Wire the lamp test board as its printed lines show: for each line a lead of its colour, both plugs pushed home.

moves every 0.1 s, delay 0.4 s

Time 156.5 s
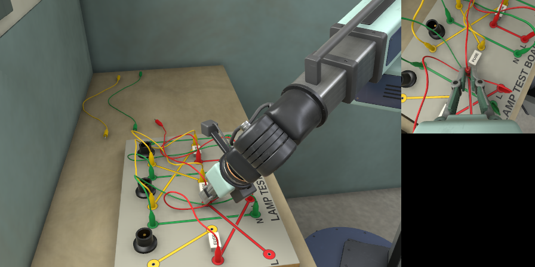C532 R503625390465582546580500561010e540571380

R500503500
R500505500
R500509500
R500512500
R500512500
R500511500
R500509500
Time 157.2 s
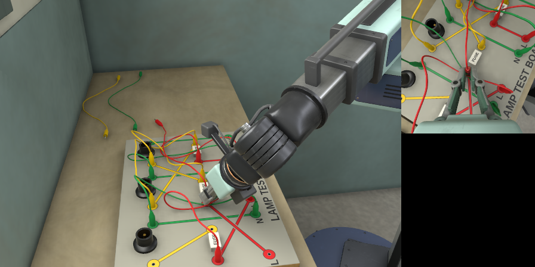C532 R503626390465582546580500561010e540572380

hold
R500504500
R500501500
R500500500
hold
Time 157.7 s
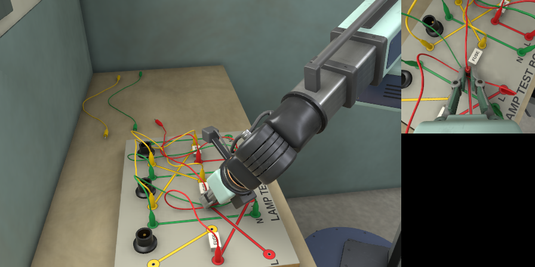C532 R503628390464581547579500561010e540575380

hold
hold
R500500500500500500510
hold
hold
hold
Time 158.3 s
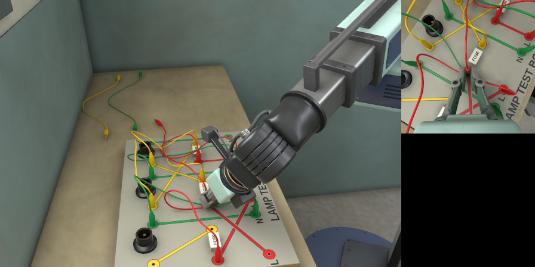C532 R503628390465582546580500561010e540574380

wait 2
R501493499
R502485498499500500500
R502473499498496499500
R501464503496491497500
R498462513493480493500
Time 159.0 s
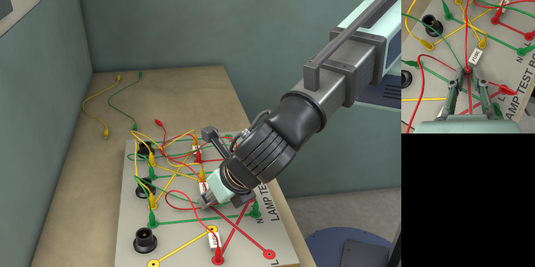C532 R503628390465582546580500561021e540574380

R494465524490469488500
R491475534488460484500
R488484540488454481500
R486490543490451478500
R485492545493450476500
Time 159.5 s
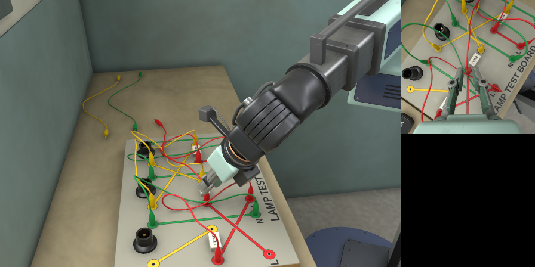C532 R503618390464584540574500567021e541565384

R485493547496448475500
R485493550500445473500
R484493554504442471500
R483494558509439470500
R482495560514438471500
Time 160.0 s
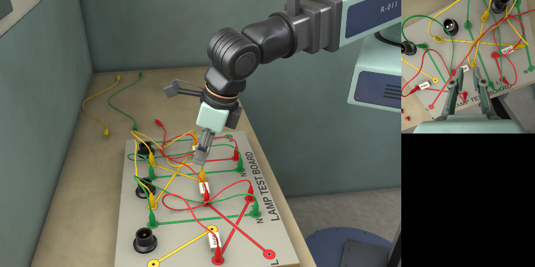C532 R498611407478597506518498598021e535553413

R482496562519438474500
R482499562523438477500
R481503562527438481500
R479508562530438486500
R478514562533438492500
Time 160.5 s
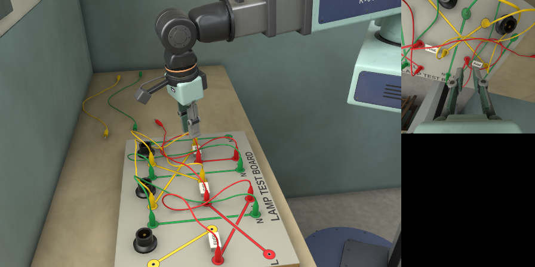C532 R492609429512599510442499581021e511550429

R477520561533438497500
R477526560533440502500
R477530555530443506500
R479532546525452508500
R483530535518462508500
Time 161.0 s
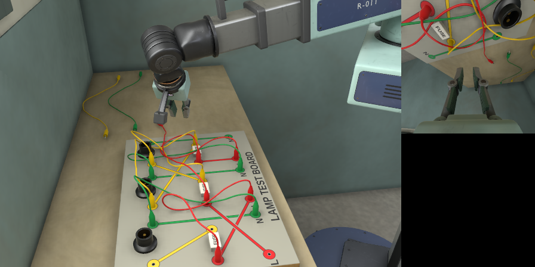C532 R484612454505584554401499512021e504558429

R488524522511474506500
R492518512
R496510505503492502500
hold
R499502500
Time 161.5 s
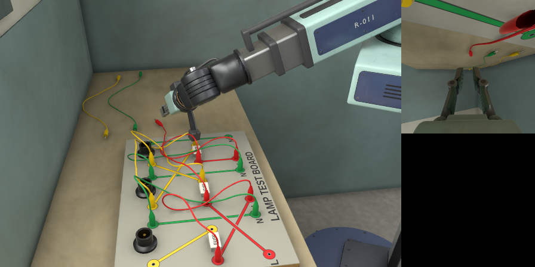C532 R476623474459561568414500448021e521578439

R500501500500500500500
hold
hold
hold
R498501502499501499500
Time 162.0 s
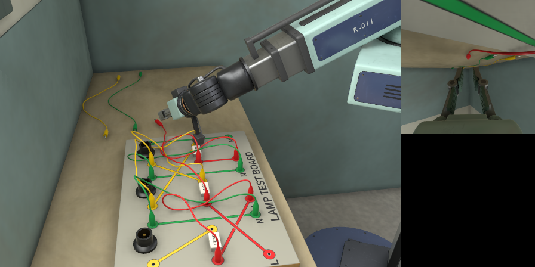C532 R475627476451557566420500440021e525584443

R495503506498501499500
R489508512497502498500
R485513517496503497500
R483518519495504496500
R484521519495503496500
R488520515
R493518510498501499500
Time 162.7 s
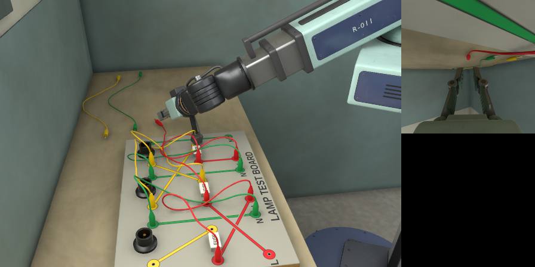C532 R474628477452559565419500441021e523584444

R497513505
R499509502500501500479
hold
hold
hold
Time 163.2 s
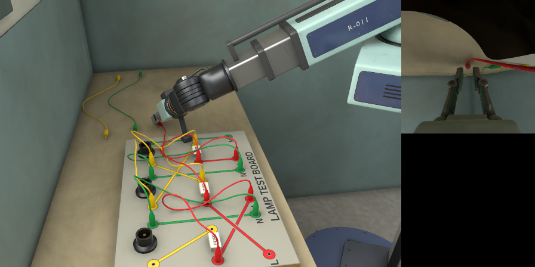C532 R468635484457564564417500444021e515588450

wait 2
R500494499499500500500
R501486497498501499500
R504473489496506498500
R509464479493511496500
R515456464488519494500
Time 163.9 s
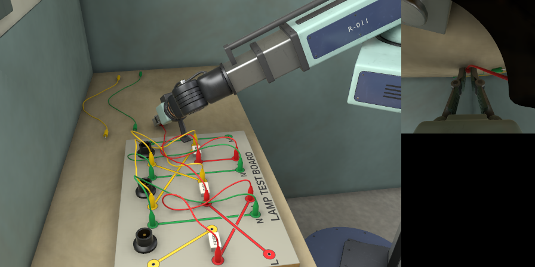C532 R468637484457564564417500445010e515590450

R520453450484526492500
R525454439479532492500
R528457430477535493500
R530462425475538495500
R531465422475539497500
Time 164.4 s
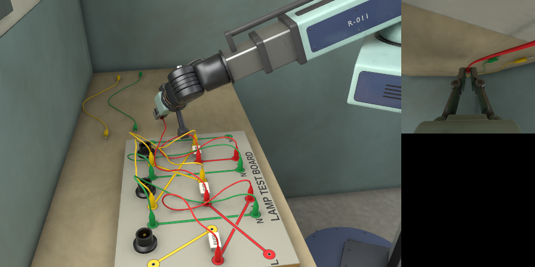C532 R470627479466570563412499453010e513579446

R531471420475541500500
R531475418476542502500
R531481417478543505500
R530486416479544507500
R531492416481544510500
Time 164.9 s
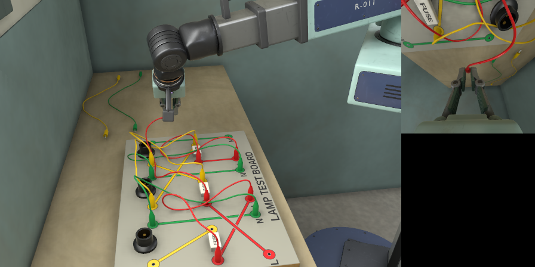C532 R479612456495586550400498492010e506557432

R531496416482544512500
R532500416483544514500
R533503417484544516500
R536506419485543519500
R540509422486542522500
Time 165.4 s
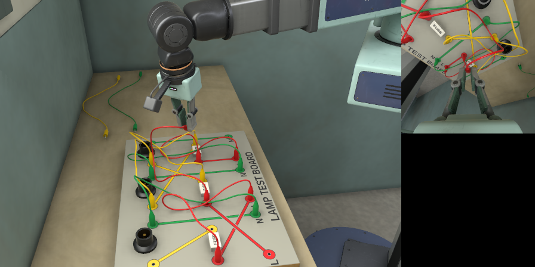C532 R492603421508598517415498552010e511545420

R544512427488539526500
R547514432489536529500
R549517439492533531500
R550519446494529532500
R547523455497524529500
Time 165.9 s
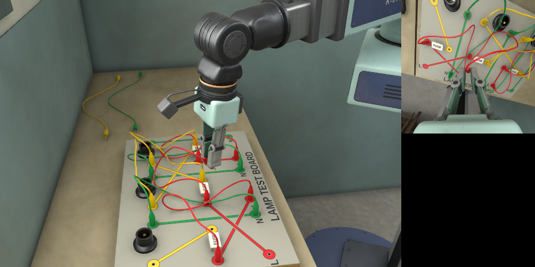C532 R505604389489599497457498590010e532546404

R541526464498519525500
R529528475499514518500
R518529485499509511500
R509525493
R504519497500502502500
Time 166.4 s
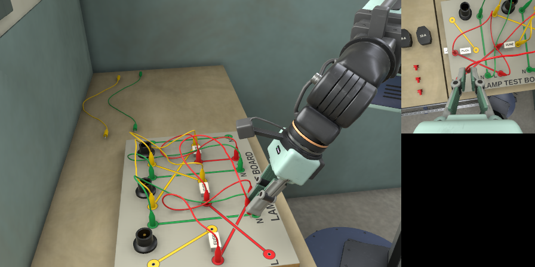C532 R522610367453588501498498600010e567557384

R501512499
hold
hold
hold
hold
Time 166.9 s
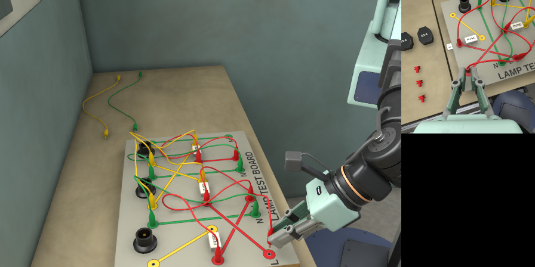C532 R531620359437577509514500599010e578570375

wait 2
R500501500
R501503500
R501506500
R501508500
R500508500
R500506500
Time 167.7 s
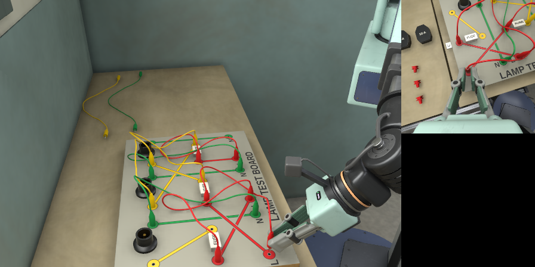C532 R531623359437577509515500599010e578571374

R500504500
hold
hold
hold
R500503500
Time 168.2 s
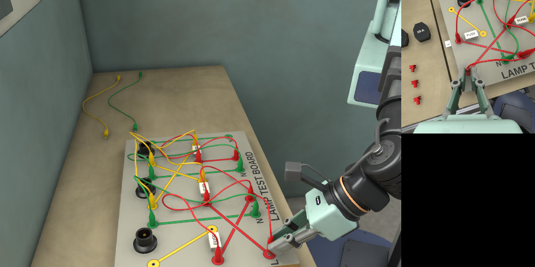C532 R532625358436577509514500599010e578573374

R500506500
R500510500
R500513500
R500513500
R500512500
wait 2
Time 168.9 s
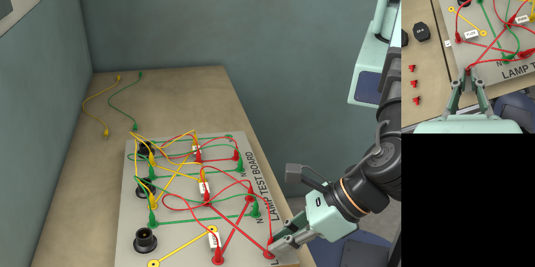C532 R532626358436576509514500599010e578574374

R500504500
R500501500
R500500500
hold
hold
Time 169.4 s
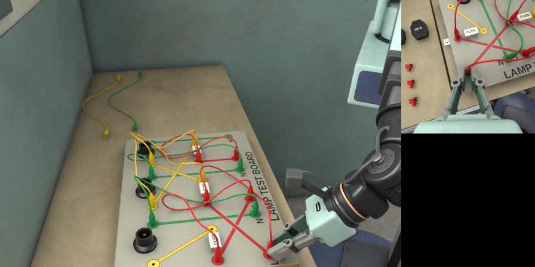C532 R532628359435576509514500599010e579576374

R500500500500500499510
hold
hold
hold
hold
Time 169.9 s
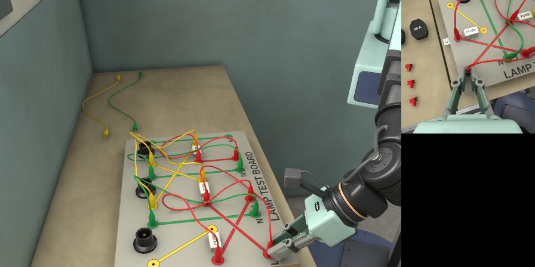C532 R532628359436577509515500599010e578576374

hold
R501493500
R502485500
R502473504500501499500
R500464509499503497500
R492461521499507492500
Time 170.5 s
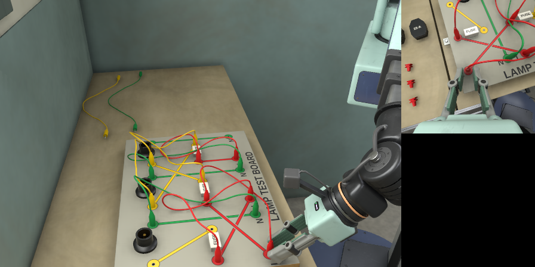C532 R532628359437577509514500599020e578575374

R483463534498511488500
R471472548496515483500
R463481559494518479500
R457488566492520477500
R455491569491520477500
